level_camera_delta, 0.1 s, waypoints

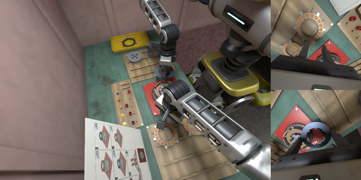R 104 505 444, 0 100 1, 23 -1 97, 97. L 89 524 191, 0 100 1, -70 -1 72, 42. Base. Camera 599, -8 84 54, 100 9 0

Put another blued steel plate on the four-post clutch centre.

R500490472500498500483 L498509476500497500500 B500500500
